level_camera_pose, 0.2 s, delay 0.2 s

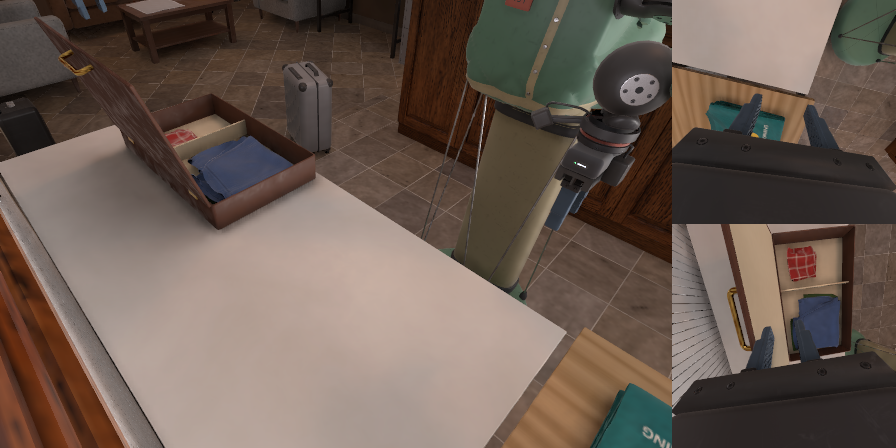R -518 247 954, -8 96 28, 65 -17 74, 30. L 362 407 483, -5 100 -5, 73 7 68, 59. Base. Camera 736, 1 67 74, 100 -1 0
R370562489492596528565483574030 L590602371495600495573507568059 B500500500

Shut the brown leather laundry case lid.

R365561480493594534569480570030 L591602371494600495573507568059
